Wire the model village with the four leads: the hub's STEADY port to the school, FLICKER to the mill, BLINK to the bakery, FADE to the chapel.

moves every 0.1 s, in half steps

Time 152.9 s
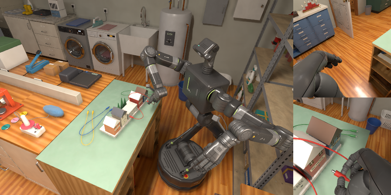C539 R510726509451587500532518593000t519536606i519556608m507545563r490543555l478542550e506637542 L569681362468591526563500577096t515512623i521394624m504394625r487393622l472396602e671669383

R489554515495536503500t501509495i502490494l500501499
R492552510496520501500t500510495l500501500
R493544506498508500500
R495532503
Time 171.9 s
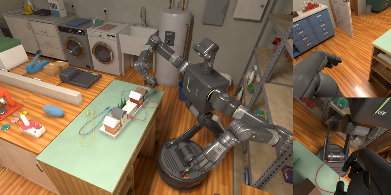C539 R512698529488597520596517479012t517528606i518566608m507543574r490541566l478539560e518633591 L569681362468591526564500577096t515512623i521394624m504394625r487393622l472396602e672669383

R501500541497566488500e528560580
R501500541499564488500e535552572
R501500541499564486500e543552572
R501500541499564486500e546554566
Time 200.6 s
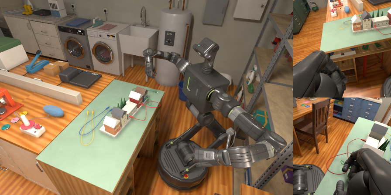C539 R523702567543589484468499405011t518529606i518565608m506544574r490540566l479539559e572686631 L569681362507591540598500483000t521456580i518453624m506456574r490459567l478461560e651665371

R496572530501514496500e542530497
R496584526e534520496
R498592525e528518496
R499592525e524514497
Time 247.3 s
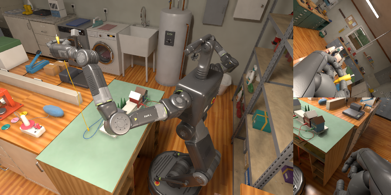C539 R618681606494592460401500515008t518530606i518564608m506543574r490540566l478539560e671662557 L399577446461495592592493539000t518465606i519445608m506455563r490457555l478458550e474636370

hold
hold
hold
hold
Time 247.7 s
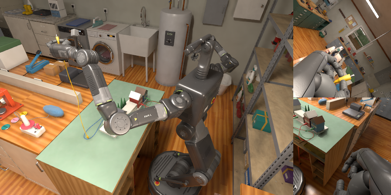C539 R618681606494592460401500515008t518530606i518564608m506543574r490540566l478539560e671662557 L399577446461495592592493539000t518465606i519445608m506455563r490457555l478458550e474636370

hold
hold
hold
hold
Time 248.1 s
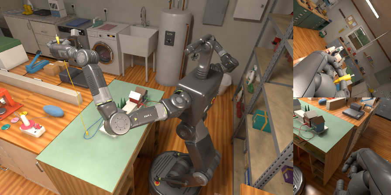C539 R618681606494592460401500515008t518530606i518564608m506543574r490540566l478539560e671662557 L399577446461495592592493539000t518465606i519445608m506455563r490457555l478458550e474636370

hold
hold
hold
hold
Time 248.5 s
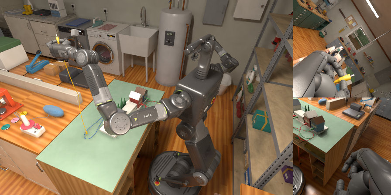C539 R618681606494592460401500515008t518530606i518564608m506543574r490540566l478539560e671662557 L399577446461495592592493539000t518465606i519445608m506455563r490457555l478458550e474636370

hold
hold
hold
hold
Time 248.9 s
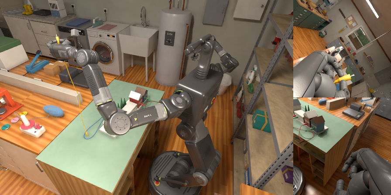C539 R618681606494592460401500515008t518530606i518564608m506543574r490540566l478539560e671662557 L399577446461495592592493539000t518465606i519445608m506455563r490457555l478458550e474636370

hold
hold
hold
hold
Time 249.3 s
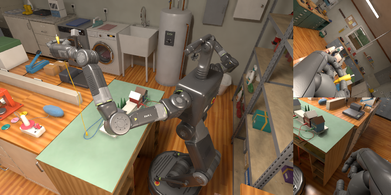C539 R618681606494592460401500515008t518530606i518564608m506543574r490540566l478539560e671662557 L399577446461495592592493539000t518465606i519445608m506455563r490457555l478458550e474636370

hold
L503498493
L509498486500502500500
L522496470498504502500
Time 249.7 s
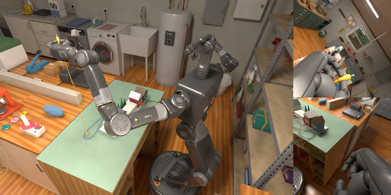C539 R618681606494592460401500515008t518530606i518564608m506543574r490540566l478539560e671662557 L401577444461495592592493538000t518465606i519445608m506455563r490457555l478458550e475636370

L532496460498504502500
L541494448498506500500
L547492444498508500500t502490495i501510494
L548492440498508500500t502489494i501511493
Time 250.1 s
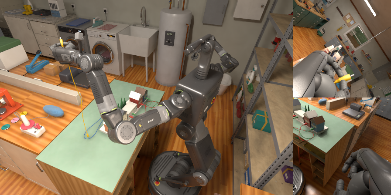C539 R618681606494592460401500515008t518530606i518564608m506543574r490540566l478539560e671662557 L408576435465496593593494535000t519465606i519445608m506455563r490457555l478458550e480639362

L546494442498506502500t503486493i503512492
L546494442498506502500t502484491i502515490
L546494442498506500500t502488494i499512492m500499499
L546492442i502511493
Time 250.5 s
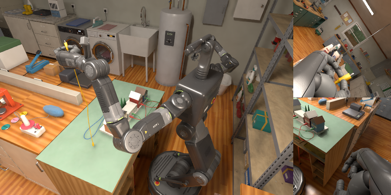C539 R618681606494592460401500515008t518530606i518564608m506543574r490540566l478539560e671662557 L420575422469496595595496531000t520465606i519445608m506455562r490457555l478458550e486642355

L546492442498504500500i502510494
L547494444t501490495
L547494444m500501501
L547494444e520516481
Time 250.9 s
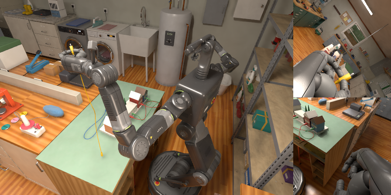C539 R618681606494592460401500515008t518530606i518564608m506543574r490540566l478539560e671662557 L430573410470496595595496530000t520465606i519445608m506455562r490457555l478458550e492645350

L545494447e519518485
L545496453498500498500e514514489
L545500463491500496500e507506494
L543512492479500490500e489492507
